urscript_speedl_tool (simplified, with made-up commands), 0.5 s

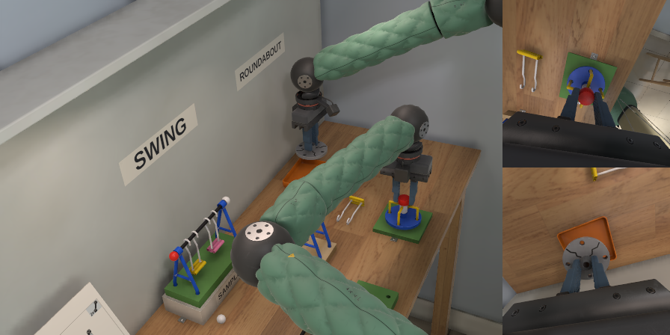R 79 863 1375, 0 100 0, -57 0 -82, 20. L 285 897 1145, 0 100 0, 89 0 -45, 27. Base. Camera 980, -6 56 83, 99 10 0

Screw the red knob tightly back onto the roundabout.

right: speedl(in_tool([0.000, 0.000, 0.000, 0.00, 0.00, 0.00]), a=5)
right: rq_move(226)
left: speedl(in_tool([0.000, 0.000, 0.001, 0.00, 0.00, 0.01]), a=5)
left: rq_move(170)
set_base([0.000, 0.000, 0.000])
